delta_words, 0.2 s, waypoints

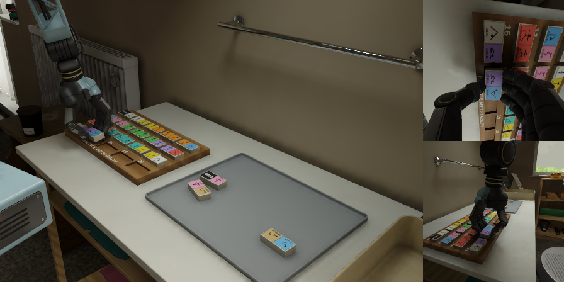R -372 550 1194, 18 98 7, 73 -18 66, 31, tips 0 -27 176, 30 27 178, 0 27 178, -30 27 178. Camera 1365, 1 44 90, 100 -1 0

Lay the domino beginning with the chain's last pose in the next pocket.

R left 1 down 4 away 1 tipaway 0 close 15t500512496i500492498m500492498r500494498
